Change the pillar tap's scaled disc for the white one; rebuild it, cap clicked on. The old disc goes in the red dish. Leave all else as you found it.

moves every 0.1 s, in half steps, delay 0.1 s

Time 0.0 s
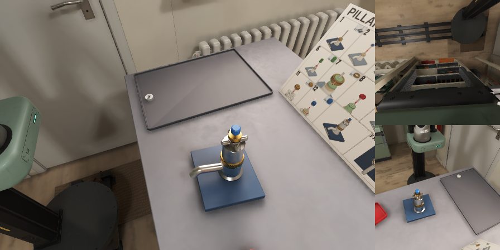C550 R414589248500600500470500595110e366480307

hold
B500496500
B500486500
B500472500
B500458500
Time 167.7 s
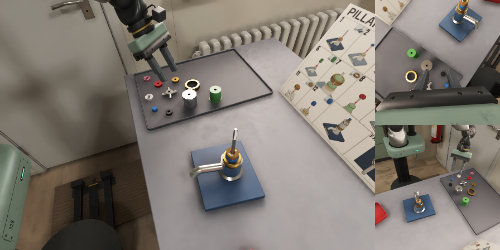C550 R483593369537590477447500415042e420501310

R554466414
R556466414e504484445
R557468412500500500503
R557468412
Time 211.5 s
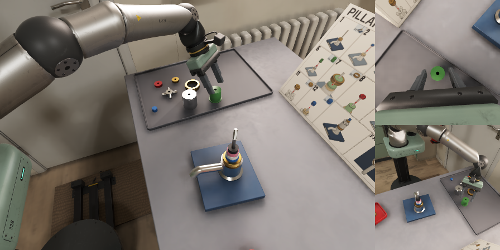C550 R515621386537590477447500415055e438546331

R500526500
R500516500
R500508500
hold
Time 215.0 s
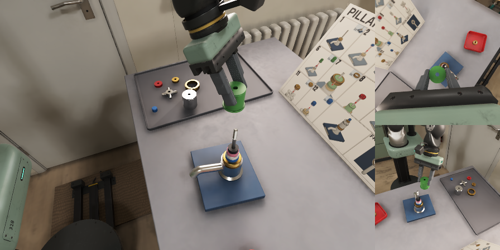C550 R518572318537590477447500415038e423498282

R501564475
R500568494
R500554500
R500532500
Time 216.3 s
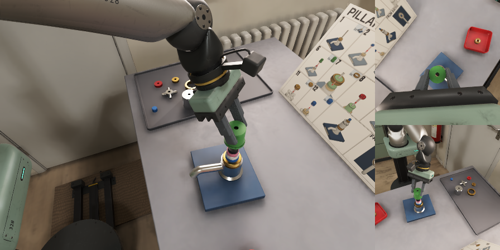C550 R519591313537590477447500415038e428501282

hold
hold
hold
R500514500
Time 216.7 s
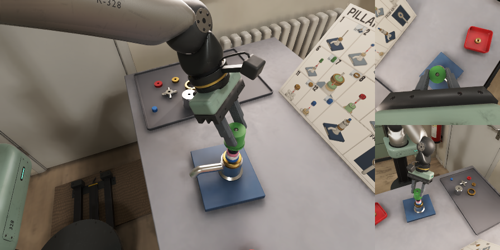C550 R519591313537590477447500415038e428502281

R499530502
R500544500
R500548500
R500544500
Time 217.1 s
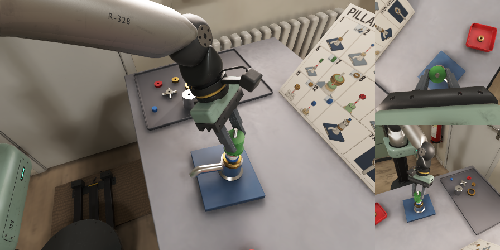C550 R519600313537590477447500415038e431504283

R500536500
R500526500
R499518502
hold
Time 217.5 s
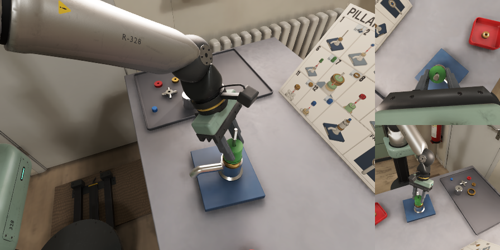C550 R519606313537590477447500415038e433507283

R500502500
hold
hold
R500502500500500500516
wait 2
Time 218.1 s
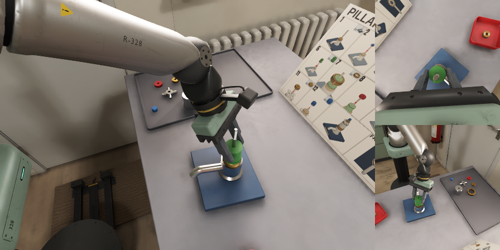C550 R519606313537590477447500415054e433507284

hold
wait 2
R500486500
R500470500
R500446500
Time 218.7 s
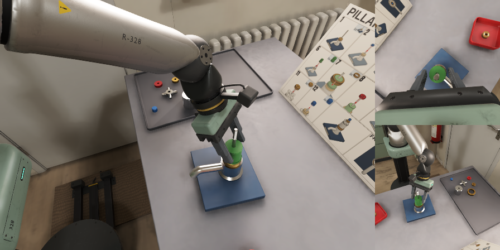C550 R519603313537590477447500415054e432505283

R500424500
R500408500
R499406502
R494420519
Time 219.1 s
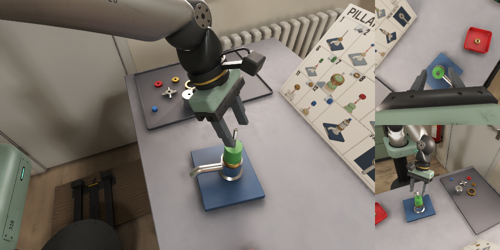C550 R519584314537590477447500415054e425499282

R488442540
R483474572e502504528
R477506591500500500515e513516539
R475528601e516522551
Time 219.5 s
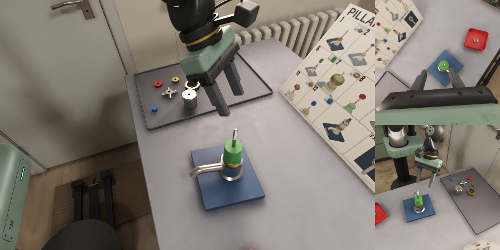C550 R515578328537590477447500415056e425500287

R473536600e519526558
R473542600e519530558
R475544599e520534560
R476544597
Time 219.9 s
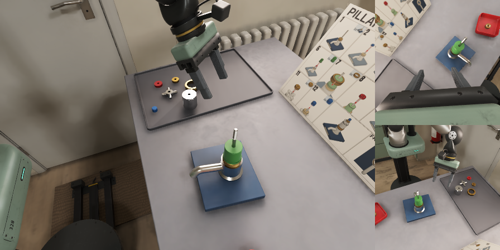C550 R509587350537590477447500415069e429506300

R474546597500500500500
R474548597
R476548597
R474548597
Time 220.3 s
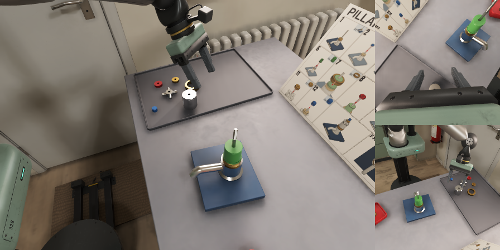C550 R504597371537590477447500415069e432516315

R474548597
R476548595
R476548595
R477554587
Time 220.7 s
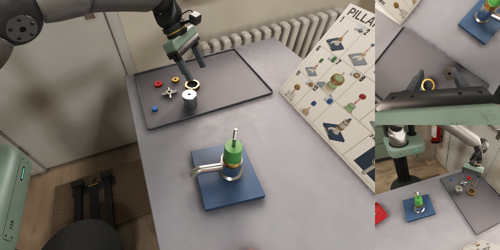C550 R498607393537590477446500416069e431531332

R480558575
R488562547
R494560521
R499544504
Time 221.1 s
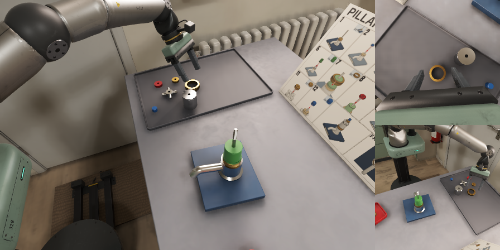C550 R495621404537590476446500416069e429545342

R501526502
R500512500
hold
hold
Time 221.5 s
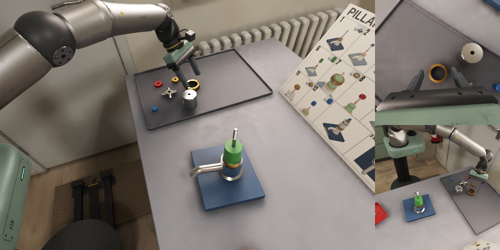C550 R495624404537590477447500415069e429546343

hold
hold
R500510500
R500520500e508516500
R500526500
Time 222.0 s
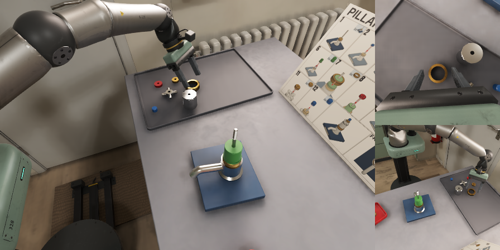C550 R495626404537590477447500415069e430548342

R500524500
R500518500
R502512501
hold
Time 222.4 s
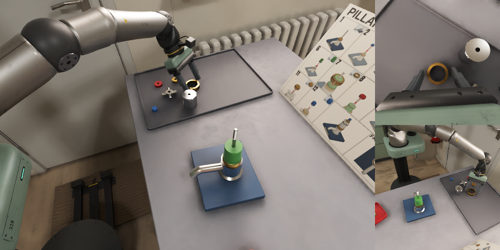C550 R495630404537590477447500415069e430550343

R500502500
hold
hold
R500500500500500500460
R500500500500500500460
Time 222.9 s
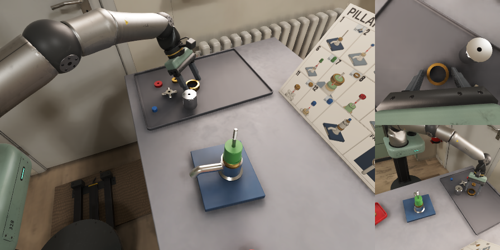C550 R495631404537590477447500415069e430550343

R500500500500500500460
R500500500500500500490
R500500500500500500490
R500500500500500500490
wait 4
R500488500
R500470500
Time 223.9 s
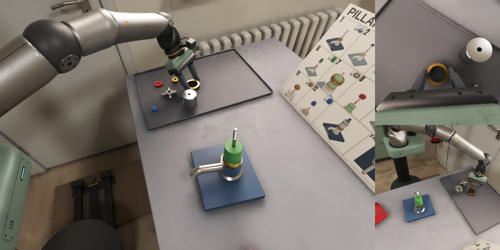C550 R495631404537590477447500415054e430550343

R500442500
R501420496
R505416474500498500500
R512424451500492500500
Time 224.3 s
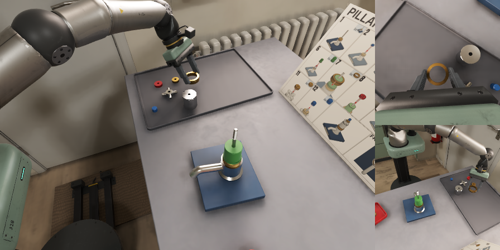C550 R495617403537590477447500415054e429540339

R518436430500488500500
R522448417499488502500
R524454411499486502500e511430418
R524456411500486500500e506434416
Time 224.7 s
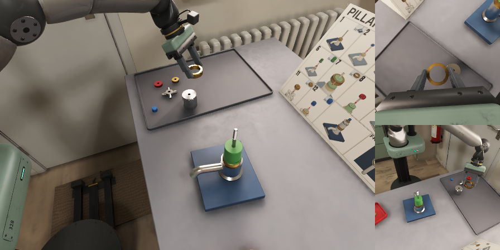C550 R500604387539590480455500411054e432522323

R522456411500486500500e498438420
R524456411500486500500e493444423
R524456411500486500500
R524454411499486502500
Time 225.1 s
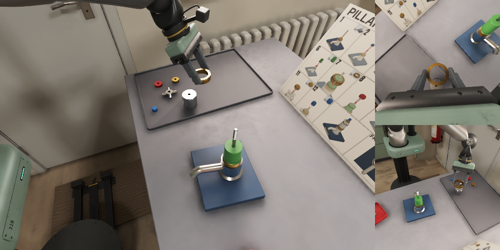C550 R505594367541590485465501406054e430509305

R524456411498486501500
R524458411500486500500
R522458411500486500500
R523460409500486500500
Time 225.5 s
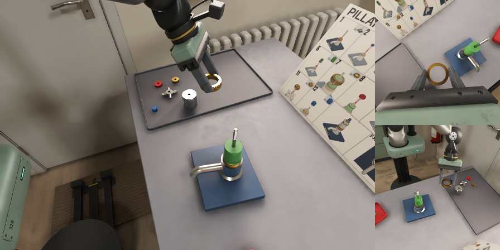C550 R510585347543590489476500403054e426500290

R524464409500486500500
R525466407500486500500
R524474409500486500500e486488435
R523490413500486500500
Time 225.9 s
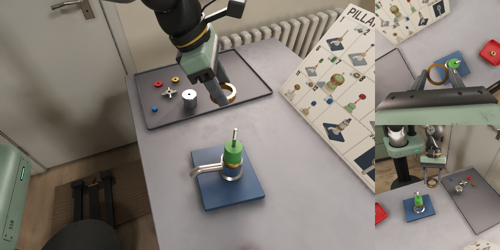C550 R515577327544590494486500401054e421496276

R520518431500488500500
R511544455
R504564478500498500500
R502568494
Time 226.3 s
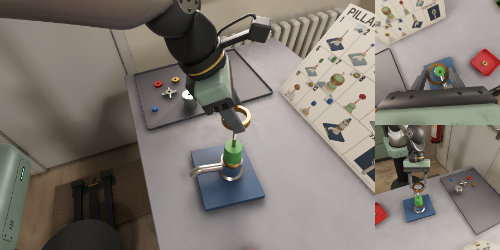C550 R519583314544590497493500400054e423498270

R499562502
R500550500
R499534498
R500520500
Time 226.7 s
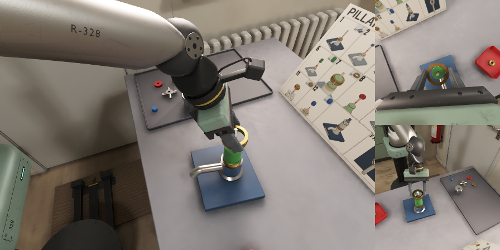C550 R519595314544590497494500400054e427501271

hold
R500502500
hold
hold
R500500500
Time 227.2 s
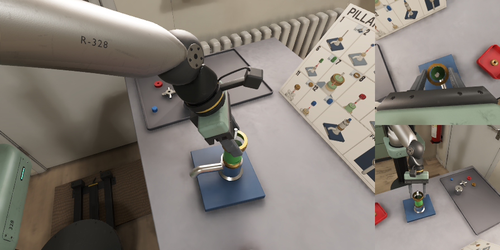C550 R519597314544590497494500400054e427501271

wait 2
R500510500
R500522500
R499526502
R499522502
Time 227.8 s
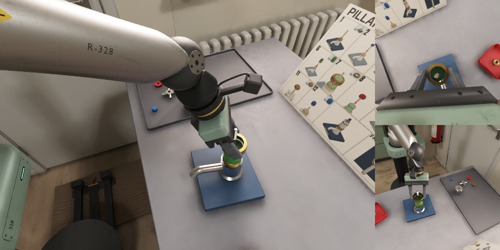C550 R519601314544590498494500400054e429502272

R500518500
R500512500
hold
R500502500
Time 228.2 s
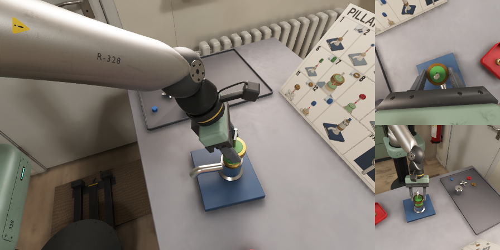C550 R519604314544590497494500400054e430503272

hold
R500500500
R498500499
R498510499
R500520500
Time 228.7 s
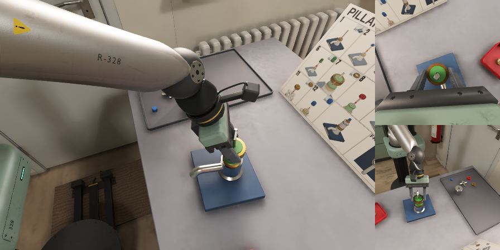C550 R519604314544590497494500400054e430504273

R500526500
R500526500
R500520500
R500514500
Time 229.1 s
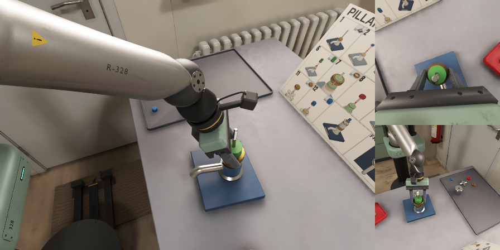C550 R519610314544590498494500400054e432506274

hold
R500502500
hold
hold
R500502500500520500500
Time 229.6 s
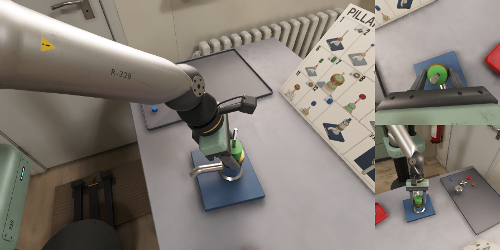C550 R519611314544590497494500400054e432506274

R500502500500542500500
R499502498500566500500
R499502498500586500500e518524559
R499502498500596500500
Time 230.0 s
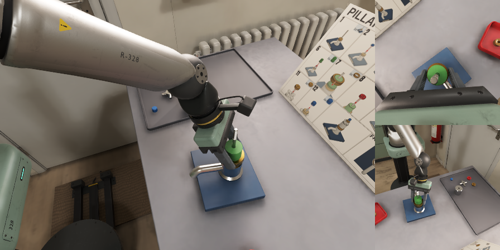C550 R519611313538590478449500414054e434508285

R497502497500596500500
R497502497500596500500
R496502499500596500500
R496502499500596500500
